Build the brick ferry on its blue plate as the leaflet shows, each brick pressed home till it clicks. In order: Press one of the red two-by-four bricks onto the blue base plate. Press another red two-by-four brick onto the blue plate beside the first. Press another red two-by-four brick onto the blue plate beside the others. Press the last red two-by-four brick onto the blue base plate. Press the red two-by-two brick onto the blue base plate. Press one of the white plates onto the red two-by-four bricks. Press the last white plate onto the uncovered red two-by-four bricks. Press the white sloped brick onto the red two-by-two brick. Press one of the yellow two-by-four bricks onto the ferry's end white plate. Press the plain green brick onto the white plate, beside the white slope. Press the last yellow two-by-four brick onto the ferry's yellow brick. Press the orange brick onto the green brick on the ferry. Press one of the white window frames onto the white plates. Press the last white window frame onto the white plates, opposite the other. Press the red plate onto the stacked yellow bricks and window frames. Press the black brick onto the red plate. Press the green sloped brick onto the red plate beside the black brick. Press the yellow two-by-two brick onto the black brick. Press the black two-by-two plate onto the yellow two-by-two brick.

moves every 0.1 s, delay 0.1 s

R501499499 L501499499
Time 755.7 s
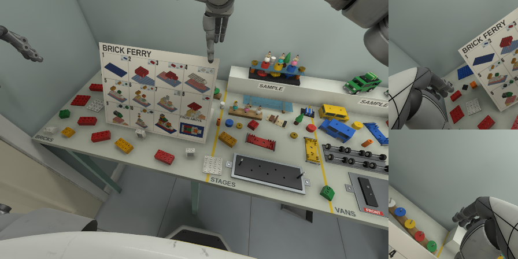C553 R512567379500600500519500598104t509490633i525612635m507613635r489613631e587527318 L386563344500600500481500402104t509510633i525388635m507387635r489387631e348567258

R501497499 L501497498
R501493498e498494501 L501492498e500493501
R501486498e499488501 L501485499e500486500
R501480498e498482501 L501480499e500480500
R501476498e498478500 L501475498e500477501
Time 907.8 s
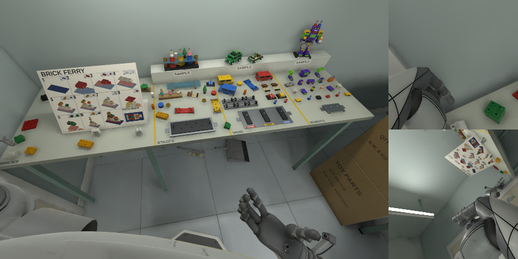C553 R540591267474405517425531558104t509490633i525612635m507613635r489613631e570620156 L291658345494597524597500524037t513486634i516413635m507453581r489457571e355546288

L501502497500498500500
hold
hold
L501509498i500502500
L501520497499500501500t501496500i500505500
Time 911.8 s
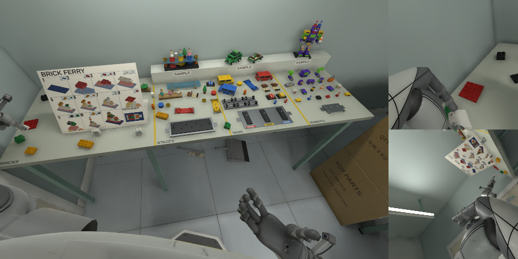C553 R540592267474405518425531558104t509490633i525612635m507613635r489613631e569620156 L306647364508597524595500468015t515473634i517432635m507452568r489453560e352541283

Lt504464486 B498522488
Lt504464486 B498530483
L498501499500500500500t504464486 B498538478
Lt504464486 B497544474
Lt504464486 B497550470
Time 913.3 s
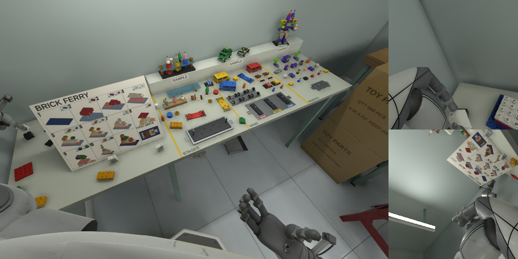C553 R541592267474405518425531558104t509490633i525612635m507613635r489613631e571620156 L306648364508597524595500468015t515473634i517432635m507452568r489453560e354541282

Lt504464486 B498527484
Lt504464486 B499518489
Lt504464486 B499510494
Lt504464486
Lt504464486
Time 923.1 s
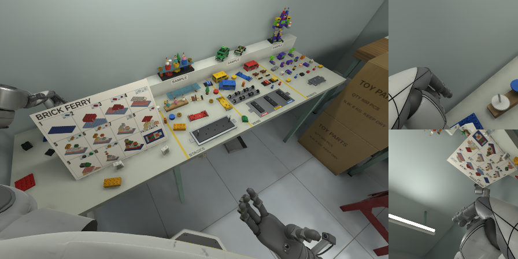C553 R540592267475405517425531558104t509490633i525612635m507613635r489613631e570620156 L347640386520598506523502403057t511499634i516398637m507453580r489456571e354544286

L498468490500513501500t501496500
L500480494500508501500t501496498i500505499
L501493497
Li500505498
Lt500495499i500504500r500500499
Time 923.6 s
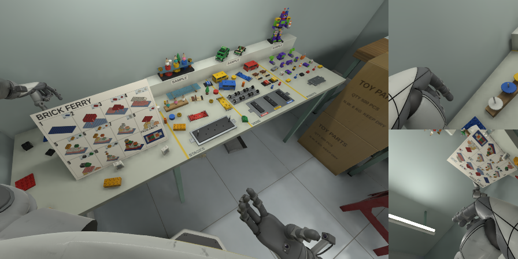C553 R540592267475405518425531558104t509490633i525612635m507613635r489613631e570620156 L347632383518598504511502401046t512491632i516405635m507453580r489456571e353539283

Lt500499500i500501498r499500500 B501499500
Lt500501500i500500499r499500500 B506493500
Lr500500501 B516482501
Lr501500500 B525472501
B527469501
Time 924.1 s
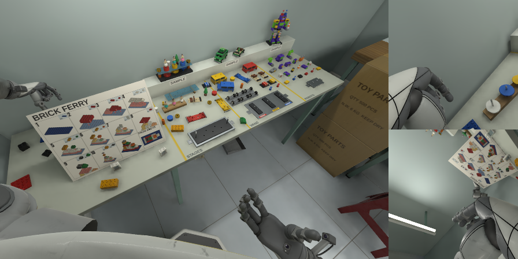C553 R541592267474405517425531559104t509490633i525612635m507613635r489613631e572620157 L348632383519598504511502401044t512491632i516408633m507453580r489456572e355539284

B523473500
B513484500
hold
hold
hold
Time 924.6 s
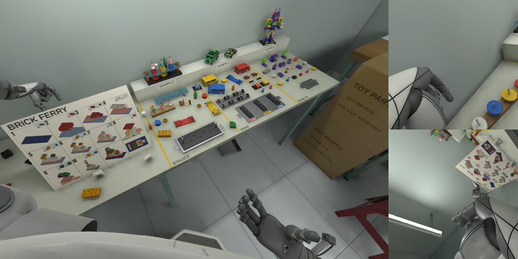C553 R540592266474405517425531558104t509490633i525612635m507613635r489613631e569620155 L346632382519598504511502401044t512491632i516408633m507453580r490456571e353539282

hold
hold
hold
hold
hold
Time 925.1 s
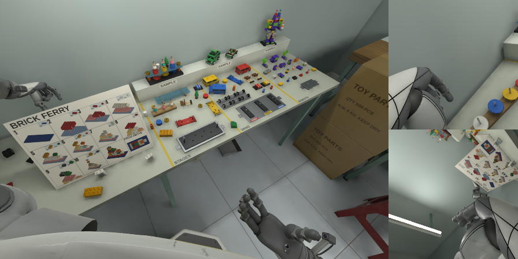C553 R540592267475405518425531558104t509490633i525612635m507613635r489613631e569620156 L346632383518598504511502401044t512491632i516408633m507453580r490456571e353539283

hold
L501496498500501500500
L502483493500508501500
L503469485500515502500
L504460476501522503500
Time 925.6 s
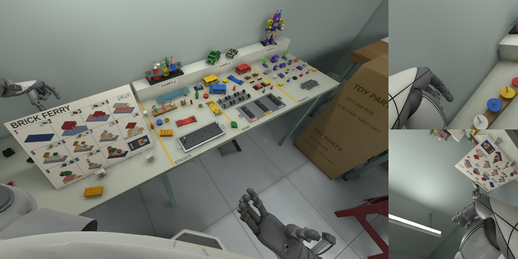C553 R540592267474405518425531558104t509490633i525612635m507613635r489613631e570620155 L347628381518598502503502400044t512491632i516408633m507453580r490456571e353538281

L506457470501526503500
L508459466501528503500
L511464464501530503500
L515471460501530503500
L519477457501529502500
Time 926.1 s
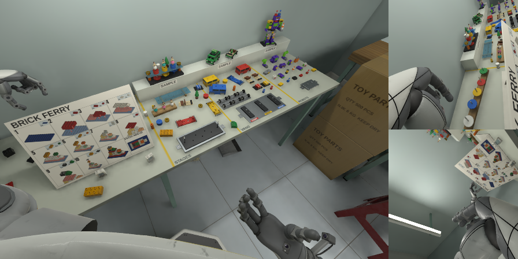C553 R540592267474405517425531558104t509490633i525612635m507613635r489613631e570620156 L351607362509600497449503414045t512491632i516408633m507453580r490456571e352522268

L523485454501528502500
L526494453501527502500
L528503453501524501500
L529510455501521501500
L530516458501519501500
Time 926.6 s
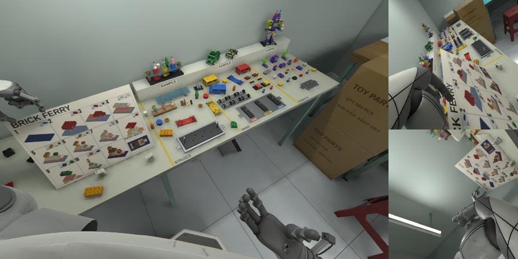C553 R540592267475405517425531559104t509490633i525612635m507613635r489613631e570620156 L365605338503600498416502446045t512491632i516408633m507453580r490456571e355511257

L531521460500516500500e501496489
L531525463500513500500
L530528465501512501500
L530532467501510501500
L529534471500508500500
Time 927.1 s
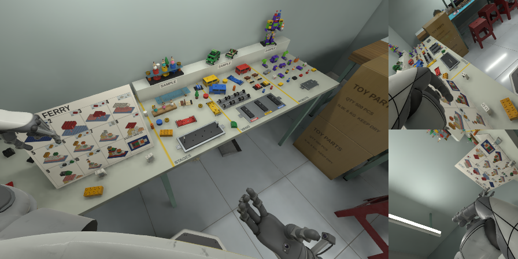C553 R540592267474405517425531559104t509490633i525612635m507613635r489613631e570620156 L380620318501600499405501468045t512491632i516408633m507453580r490456571e355510253

L528536473500507500500
L526538475500506500500
L525540477500505501500
L523541480501504501500
L520541484501503501500
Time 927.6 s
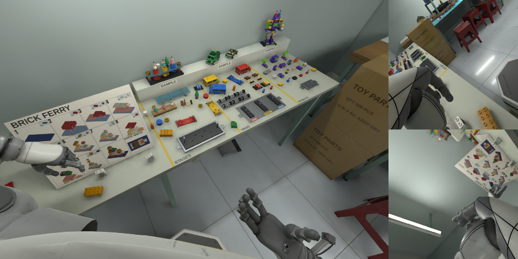C553 R540592267474405517425531558104t509490633i525612635m507613635r489613631e570620156 L394642305500600500402500478045t512491632i516408633m507453580r490456571e352519261

L516540487500503500500
L510534492500502500500
L505526496
L502514498501501501500
hold
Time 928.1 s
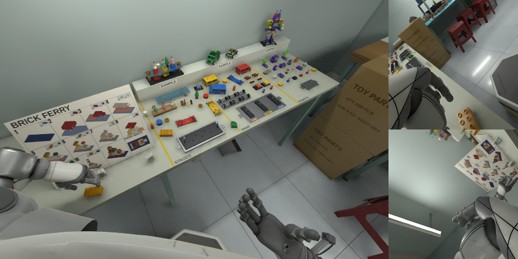C553 R540592267474405518425531558104t509490633i525612635m507613635r489613631e570620156 L399659301500600500402500482045t512491632i516408633m507453580r490456571e351531270

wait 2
L501499500
hold
L501500500
L501500500
hold
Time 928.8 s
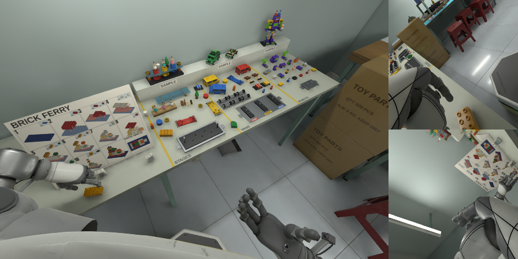C553 R540592267474405517425531558104t509490633i525612635m507613635r489613631e570620156 L399659302500600501402500482045t512491632i516408633m507453580r490456571e350531270

L501499500
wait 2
L502508499499500500500t501496496i500503496
L502517498t502495495i500505495
L501519498t501495495i500505495
L501516499t501495495i500505495
